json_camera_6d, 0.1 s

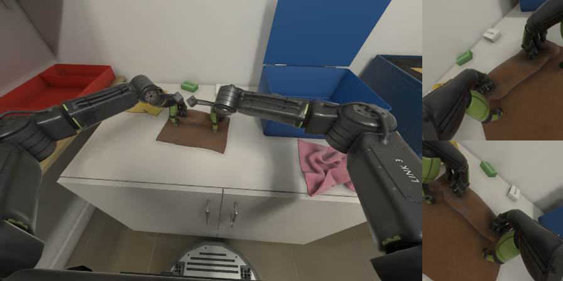R 12 -66 658, -9 65 75, -1 -76 65, 48, tips 14 16 124, 21 78 125, 4 79 126, -12 79 122, -27 81 109. L -133 -93 683, 9 68 73, -35 70 -62, 47, tips 15 -16 124, 21 -78 125, 4 -78 125, -13 -78 122, -28 -81 110. Base. Head 3 49. Camera 482, 0 -66 -75
{"right": {"position": [0.012, -0.066, 0.658], "rotation": [-0.996, -0.050, -0.079, -0.013, -0.758, 0.652], "gripper": 0.048, "thumb": [0.014, 0.016, 0.124], "index": [0.021, 0.078, 0.125], "middle": [0.004, 0.079, 0.126], "ring": [-0.012, 0.079, 0.122], "little": [-0.027, 0.081, 0.109]}, "left": {"position": [-0.133, -0.093, 0.683], "rotation": [0.931, 0.201, -0.304, -0.353, 0.704, -0.617], "gripper": 0.047, "thumb": [0.015, -0.016, 0.124], "index": [0.021, -0.078, 0.125], "middle": [0.004, -0.078, 0.125], "ring": [-0.013, -0.078, 0.122], "little": [-0.028, -0.081, 0.110]}, "base": [0.000, 0.000, 0.000], "head": [0.049, 0.850]}

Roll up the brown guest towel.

{"right": {"position": [0.013, -0.068, 0.656], "rotation": [-0.996, -0.051, -0.079, -0.013, -0.757, 0.653], "gripper": 0.048, "thumb": [0.015, 0.016, 0.124], "index": [0.021, 0.078, 0.125], "middle": [0.004, 0.079, 0.126], "ring": [-0.012, 0.079, 0.122], "little": [-0.027, 0.081, 0.109]}, "left": {"position": [-0.133, -0.095, 0.681], "rotation": [0.931, 0.202, -0.303, -0.353, 0.704, -0.617], "gripper": 0.047, "thumb": [0.015, -0.016, 0.124], "index": [0.021, -0.077, 0.125], "middle": [0.004, -0.078, 0.125], "ring": [-0.013, -0.078, 0.122], "little": [-0.028, -0.081, 0.109]}, "base": [0.000, 0.000, 0.000], "head": [0.048, 0.850]}
